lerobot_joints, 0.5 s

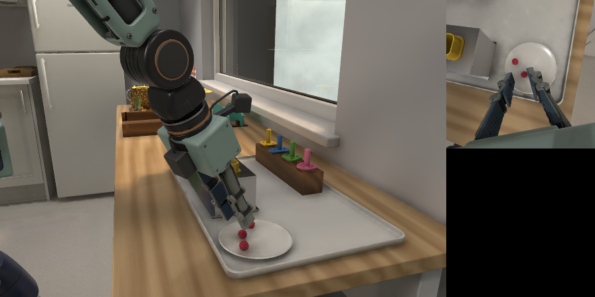R joints 98 51 52 127 111 -12 -2, 383 -281 61, 47 7 -88, 12 -99 -1, 30. Torso joints 385. Camera 64 -686 323, 57 77 -29, 81 -59 -1
{"j1.pos": 98.1, "j2.pos": 51.3, "j3.pos": 51.6, "j4.pos": 127.3, "j5.pos": 111.2, "j6.pos": -11.8, "j7.pos": -2.3, "grip.pos": 22, "t1.pos": 385.0}

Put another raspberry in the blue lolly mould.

{"j1.pos": 91.8, "j2.pos": 52.2, "j3.pos": 45.0, "j4.pos": 125.0, "j5.pos": 107.8, "j6.pos": -7.7, "j7.pos": 1.6, "grip.pos": 22, "t1.pos": 385.0}
